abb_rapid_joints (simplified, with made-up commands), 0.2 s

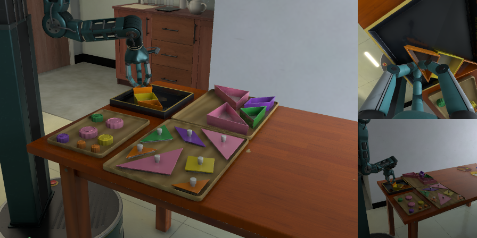R joints 10 -9 107 39 -98 84, 343 21 62, 10 -3 -99, 0 -100 3, 0, tips 0 -6 151, 9 5 152, -6 3 151. Torso joints 749. Base. Camera 387 -1366 530, 7 91 -40, 100 -6 4
MoveAbsJ [9.9,-9.4,107.5,38.9,-98.0,83.6], v10, fine, tool0;
g_MoveTo 0.0;
Set_thumb [0.0,-6.3,151.2];
Set_index [9.0,5.2,151.9];
Set_middle [-6.0,3.5,150.7];
Set_torso [749.3];
Set_base [0.0,0.0,0.0];

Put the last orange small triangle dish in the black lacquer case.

MoveAbsJ [10.1,-9.3,106.2,38.8,-97.1,82.6], v30, fine, tool0;
g_MoveTo 19.5;
Set_thumb [0.0,12.3,139.7];
Set_index [-20.0,-9.8,129.9];
Set_middle [17.7,-10.4,131.9];
